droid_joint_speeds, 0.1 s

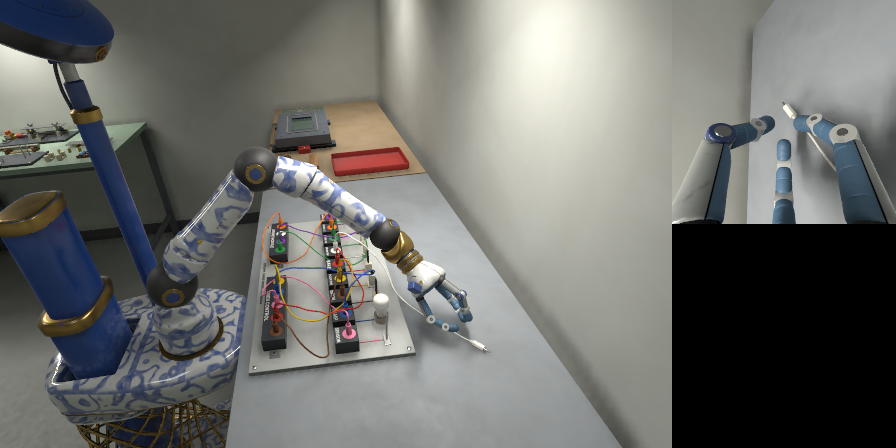R joints -15 39 -17 93 -73 34 -67, 697 -139 52, 54 -64 -55, -36 42 -83, 26, tips 0 -21 146, 18 11 147, -18 11 147. Torso joints 432. Base. Camera 413 -753 702, 4 85 -52, 99 -9 -7

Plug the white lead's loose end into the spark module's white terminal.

[0.19, 0.12, 0.04, -0.23, 0.08, -0.07, -0.20, 0.82, 0.000, 0.000, 0.000, 0.000, 0.000, 0.000, 0.000, 0.000, 0.000, 0.000, 0.000, 0.000, 0.00]
